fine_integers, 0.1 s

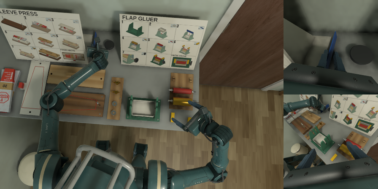R 356 -314 206, 48 59 -64, 77 -64 -1, 100. L 722 171 34, 68 37 -63, 11 -91 -41, 21. Base. Camera 199 -136 1122, 23 1 -97, 8 -100 1
35606,-31399,20609,-23172,-10793,-10719,10000,72236,17125,3418,-25034,763,-10238,2052,0,0,0

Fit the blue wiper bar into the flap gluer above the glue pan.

35607,-31406,20606,-23171,-10792,-10719,10000,72238,17028,3431,-25050,872,-10274,0,0,-1,0
